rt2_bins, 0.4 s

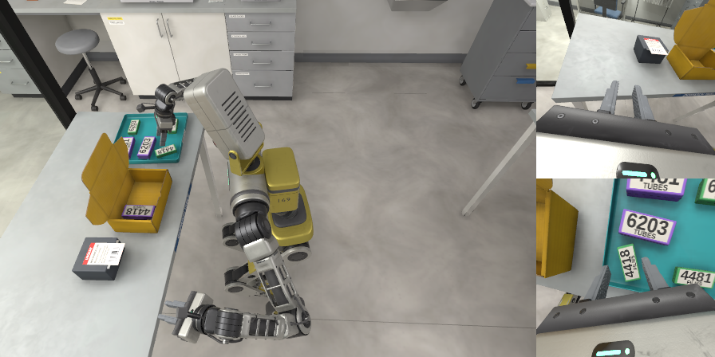R 381 -303 94, 33 10 -94, 27 -96 0, 55. L 305 418 138, 82 -38 -42, -42 -91 -1, 26. Base. Camera 53 729 1049, -7 -62 -78, -99 13 -2

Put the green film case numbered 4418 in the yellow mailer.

0 127 127 122 127 128 129 127 128 128 128 128 128 128 196 128 128 128
